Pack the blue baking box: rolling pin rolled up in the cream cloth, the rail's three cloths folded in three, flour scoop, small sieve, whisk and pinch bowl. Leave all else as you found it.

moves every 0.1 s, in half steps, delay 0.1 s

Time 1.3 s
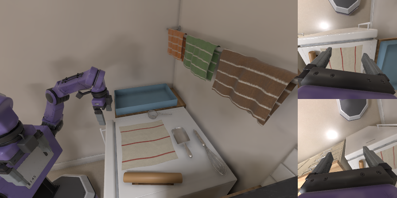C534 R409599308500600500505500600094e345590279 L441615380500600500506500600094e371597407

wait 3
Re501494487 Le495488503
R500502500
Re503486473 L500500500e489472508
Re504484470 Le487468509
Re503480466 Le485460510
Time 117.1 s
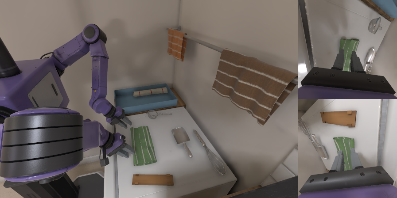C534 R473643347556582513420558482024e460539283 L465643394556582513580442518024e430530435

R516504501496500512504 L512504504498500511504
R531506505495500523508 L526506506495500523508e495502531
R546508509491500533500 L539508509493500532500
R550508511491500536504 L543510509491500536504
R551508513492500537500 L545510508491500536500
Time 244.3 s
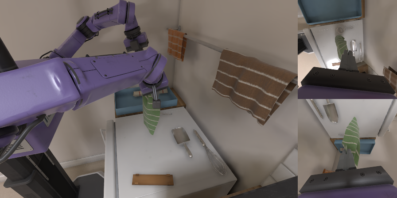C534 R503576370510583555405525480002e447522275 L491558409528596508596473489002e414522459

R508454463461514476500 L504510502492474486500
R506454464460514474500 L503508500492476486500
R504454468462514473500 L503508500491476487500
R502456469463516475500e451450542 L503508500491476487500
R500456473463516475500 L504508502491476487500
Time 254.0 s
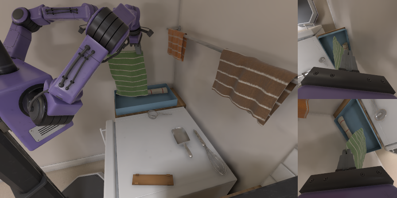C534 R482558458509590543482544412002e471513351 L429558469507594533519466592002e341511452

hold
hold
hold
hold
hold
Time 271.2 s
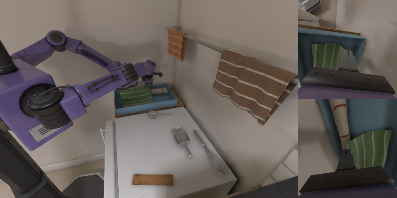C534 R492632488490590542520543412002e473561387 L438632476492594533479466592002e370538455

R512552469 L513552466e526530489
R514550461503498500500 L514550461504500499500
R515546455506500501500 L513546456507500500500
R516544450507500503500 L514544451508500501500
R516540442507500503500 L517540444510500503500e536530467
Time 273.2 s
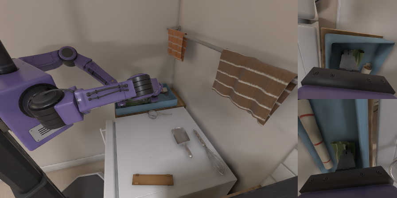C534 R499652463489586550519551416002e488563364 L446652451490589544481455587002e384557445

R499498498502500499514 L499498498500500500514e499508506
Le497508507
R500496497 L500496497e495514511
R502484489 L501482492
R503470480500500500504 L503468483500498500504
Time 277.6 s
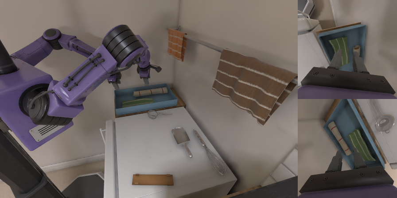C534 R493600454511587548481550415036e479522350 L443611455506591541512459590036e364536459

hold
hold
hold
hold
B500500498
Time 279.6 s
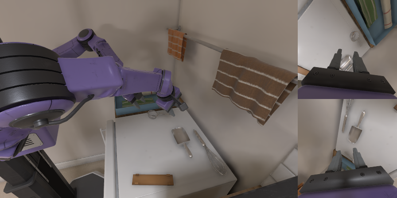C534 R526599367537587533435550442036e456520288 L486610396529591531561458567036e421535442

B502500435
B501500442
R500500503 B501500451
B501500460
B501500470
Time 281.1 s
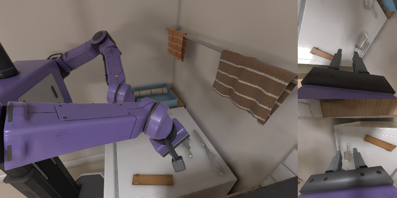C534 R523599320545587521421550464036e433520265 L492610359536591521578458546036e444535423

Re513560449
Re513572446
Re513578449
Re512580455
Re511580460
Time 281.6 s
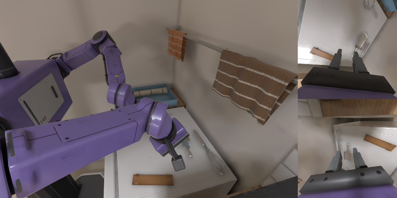C534 R523599320545587521421550464036e436531256 L492610359536591521578458546036e444535423

Re511580468
Re512578475
hold
hold
hold
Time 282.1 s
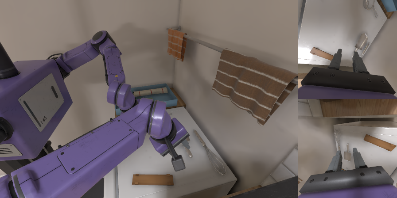C534 R523599320545587521421550464036e438546250 L492610359536591521578458546036e444535423

hold
hold
hold
hold
R502504499501512492500e499508496 L518492504503512490500
R503508498501524484500 L533484509506522481500
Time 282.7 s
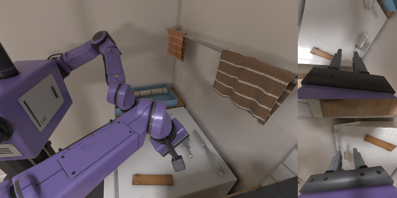C534 R523599320545587521421550464036e438547250 L492610359536591521578458546036e444535423

R506510498504532478500 L546478514508532473500
R506510498504536475500 L551478513508536470500
R508508497504536475500 L554476513508536470500e498506536
R508506497504536475500 L554478511510536469500
R508504497504536475500 L554478511510536469500
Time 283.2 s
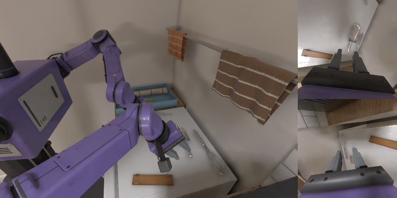C534 R524600319559580512423561480036e437548249 L500606361554583516577444529036e443535427

R508502497506538474500 L553478509510538469500
R508500497504538475500 L552478507510538469500
R509498499505536472500 L550478509510536469500e499516540
R513494498502528469500 L549480507506526467500
R517492500500518466500 L550480509505514465500
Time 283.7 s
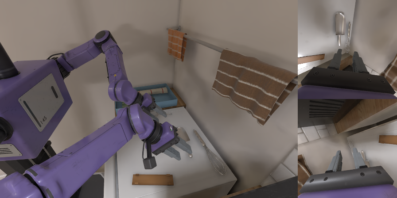C534 R526601319574568497432574501036e439547252 L511602363573568505568427506036e443537434

R526488502497510465500 L552482507501506463500
R532486504496506463500 L551482506501502463500
R541484506495504462500e520522518 L549482507499500461500
R546480509495504462500 L549482510501500460500
R551478510495504462500 L549482510501500460500e510524493
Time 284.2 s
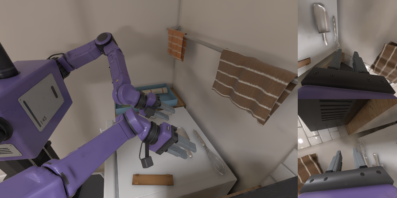C534 R531599319587548490452588505036e443549255 L521598364588548501548412501036e444539436

R551478510495506462500 L549480507501500463500e511528492
R550478509495506462500 L546480506501500463500
R550476509495504462500 L547478508499500461500
R549476507495502462500 L547478508501502460500
R547474508496500459500 L547476508500504458500
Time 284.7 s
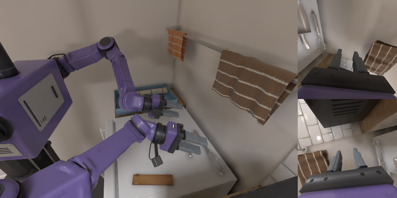C534 R541594321596524485476597503036e448553261 L531594366597524502524403500036e446544434

R547472508496500459500 L547474508500506458500
R547472508493498459500 L547472508498506460500e508520480
R546470509493498459500e522508548 L547470508498506460500e506512471
R543472509494498460500e521500551 L545472508499506461500e506510464
R532478507495498472500e516496543 L531478505499506471500e505504469
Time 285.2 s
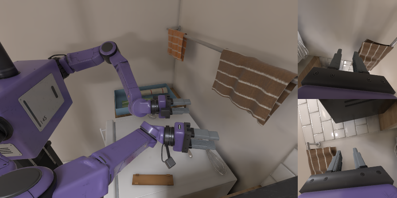C534 R551589322599496485504600499036e452557269 L541589368600496499496400501036e447549430

L517486503500504483500e502500482
Le500498493
R500496500500500497500
hold
hold
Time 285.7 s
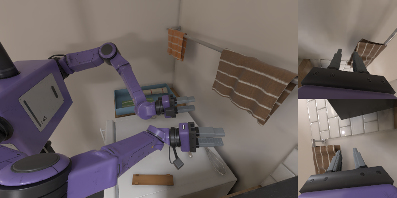C534 R555586323598483486516599497036e454556274 L545586368599483496483401501036e448549426

hold
hold
hold
R497500500
hold
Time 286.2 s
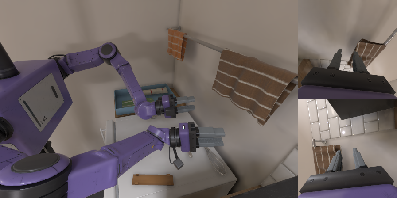C534 R555586323597483485517599498036e454556274 L545586368599483496483401501036e448549426

hold
hold
R513492501499500488500e507494524 L513492501501502487500e502508486
R526484502495498476500e513488550 L525482504500504476500e505512469
R535476505495498469500e517490566 L535478505500506468500e505516455
R538474505494498467500e515496570 L538476505497508468500e504514446
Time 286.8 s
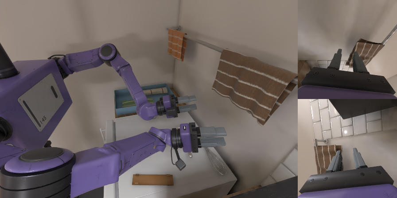C534 R557585323596476486524597497036e455556277 L547585369597476495476403501036e448550424

R537474503495498469500e514506568 L536476502498508470500e502518444
R534474503496498471500e512514565 L533474501498508470500e501524443
R532474500496498471500e509522562 L530474498498508470500e501536446
R528476502498498472500e506526557 L528476498498508472500e500540448
R521484502498498480500 L520484498498506480500e497532465
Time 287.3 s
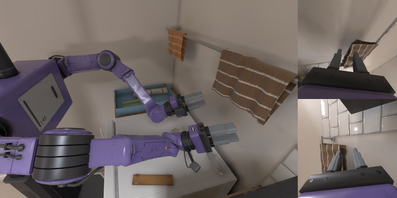C534 R564580323589456488544590494036e458557290 L554580369589456491456410504036e449554414

hold
L502496499
R497498500
hold
L500500500
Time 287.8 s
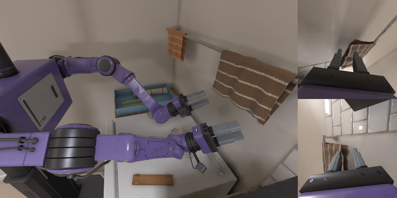C534 R566579324586450489550587494036e458560295 L556579369586450489450414506036e449559409

R503496500 L503498500
R513480505e500490517 L513490501e495498486
R526460509e498480536 L523478498e494500477
R530448511e497474544 L529470499e494500470
R531444510e496474542 L529464499e492498471
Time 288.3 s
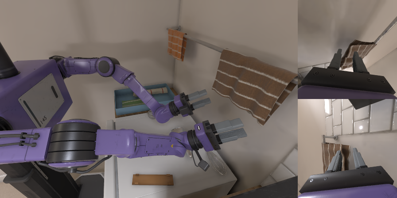C534 R569576324586450489550587494036e458558297 L558577369586450489450414506036e448559407

R523448508e495474538 L522466499e495492479
R516452506e494472533 L516466498
R510458503e494472526 L509468499
R506466501e495476521 L504472499
R510472497 L509474499
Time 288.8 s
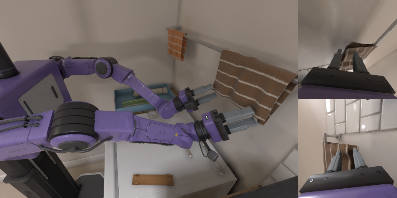C534 R573566325586450489550586494036e457553305 L562570369586450489450414506036e448558404

R514478500 L515478497
R513484498 L515486497
hold
R504498499
hold
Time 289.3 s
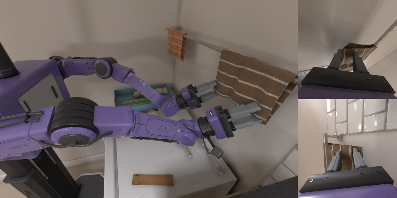C534 R575562325586450489550587494036e457552307 L565567368586450489450414506036e447558403

hold
hold
hold
R500500500500500500490e499498508 L503498500500500500490
R503498500500500500490e498500511 L504498499500500500476
R503496500500500500490e499500516 L506498501
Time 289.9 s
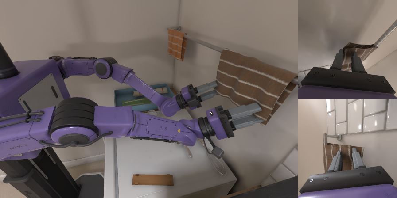C534 R575563325586450489550587494026e457552307 L565567368586450489450414506015e447558403

R504496499500500500474e496500512 L507498500500500500493
Re498500514 L507498500500500500493
R503496500 L506496498500500500494
L504498499500500500494
R502498499 L503498500500500500494
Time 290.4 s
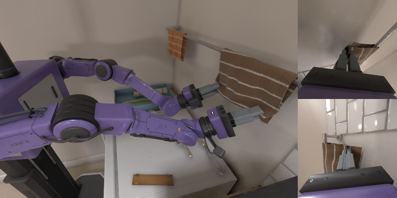C534 R576562325586450490550587494002e456552310 L566566368586450489450414506012e447560402

hold
L500500500
hold
hold
hold
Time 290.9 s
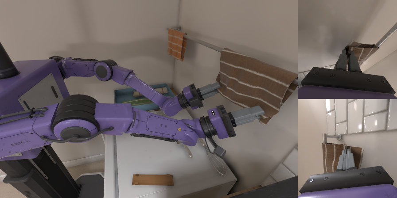C534 R576562325586450489550587494002e456553310 L566566368586450489450414506012e447561402

hold
R496498501 L497498502
R483492500501500504500 L482490503501500504500
R468486500501500509500 L467482506501500512500
R454480501502500513500 L453472506500500514500
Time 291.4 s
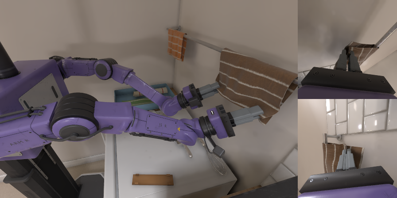C534 R575562325587451489549587494002e456551310 L565566368586451489451413506012e447559402

R446476499502500516500 L443468506502500516500
R444476500502500516500 L440468506502500516500
R448478500502500516500 L445470505502500516500
R463486499501502512500 L461480503
R480492499 L477488502502500506500
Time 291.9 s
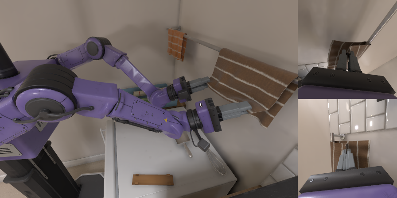C534 R565557325591460489539592495002e451533307 L555560370591461489461408505012e443537406

L491496501
R500500500501500502500
hold
hold
hold
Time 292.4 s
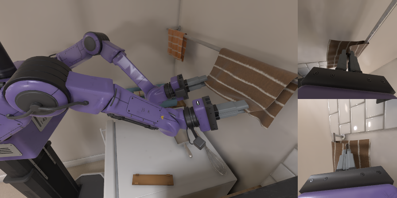C534 R564557325592462488537593496002e449529307 L553560370592462489463407504012e441532407

hold
hold
hold
R483486500501500512500 L484480502501496512500
R464470498502500523500 L467460501501492522500
R447456498504500529500 L450442501502490530500
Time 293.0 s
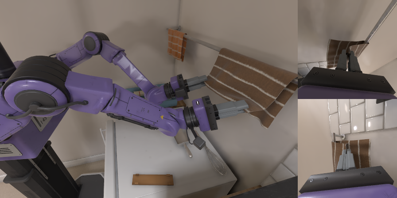C534 R563557325592463488536593496002e448528307 L553559370592464489464407504012e440531407

R438450499504500534500 L441436500501488533500
R440452498505500535500 L441440500503488535500
R446456499504500537500 L444446500502488538500
R450460499504498537500 L450454501501488536500e422428511
R450460499504498537500 L450456501499488537500e430440522
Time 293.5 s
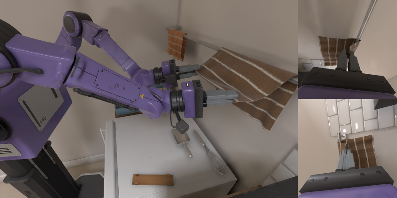C534 R553548325598485488515599498002e434511304 L542548370599485496485401501011e426512407

R447458498504496537500 L447456501498488536500e435450522
R446458499504496537500 L444456500498488536500e437456522
R446460499504496537500 L444458500498488536500e448464527
R447464498504496537500 L446464499499488537500e461472535
R448468500504496537500e419470518 L448470500498488538500e474482543
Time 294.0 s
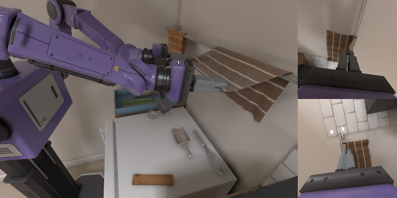C534 R542540324599510490490600501002e417499301 L532539371599509505509400501010e413502411

R450472501504494537500e438478478 L448474503498488538500e479486539
R448476503503492535500e465488422 L445480502497488537500e480490531
R446480499503490535500e485500381 L444482500495488535500e483490524
R442486494501490533500e496512370 L443488496494488533500e491496526
R441488493501490533500e501520380 L443490496496488532500e501500529
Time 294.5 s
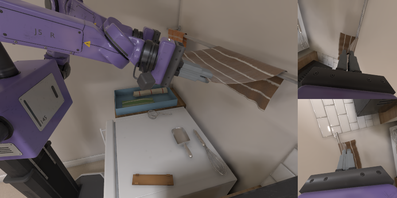C534 R532534325594533494467594502002e406495294 L521534371593533512533406505010e408499418

R441490496500490534500e502522398 L443490499495488531500e500500524
R441492500500490534500e503524417 L442492504493488532500e499498516
R444496500500490534500e510526427 L442496504493488532500e495498506
R447502498499490533500e515530435 L443500503493488532500e497498502
R452512495499488533500e523534439 L446512499493488532500e505502507
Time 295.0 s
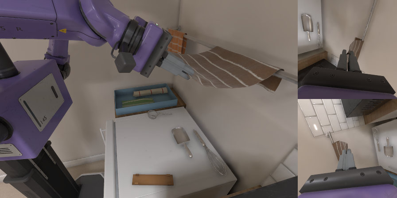C534 R520532324585553500447585500002e406499274 L510532371583553518552415512010e407499422

R457526494498488531500e528536446 L447524498493490532500e512506514
R460542496498486531500e532538448 L450542499492490530500e512506516
R466558500496486530500e535540453 L452556502494492529500e509504513
R470566502495486531500e540542459 L456564504492492527500e510504510
R475568503496486530500e543542467 L465566505492490527500
